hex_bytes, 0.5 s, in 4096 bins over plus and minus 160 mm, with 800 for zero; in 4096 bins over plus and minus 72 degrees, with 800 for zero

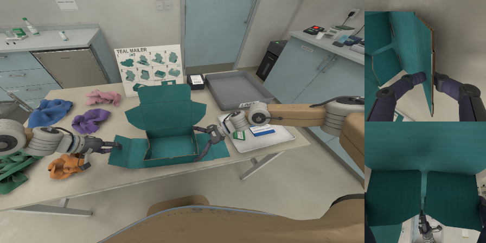R 49 520 290, -78 61 -10, 13 0 -99, 126, tips 0 -87 137, 0 80 141. L -287 501 256, 48 82 31, -84 53 -10, 0, tips 0 10 144, 0 -5 142. Base. Head -10 50. Camera 560, 0 77 64, 100 0 0

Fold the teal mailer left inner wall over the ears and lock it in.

7FD8048018008008000008008008008008008007C062170577C7FF820FFF8007CC7EC8008487DF800800800800800
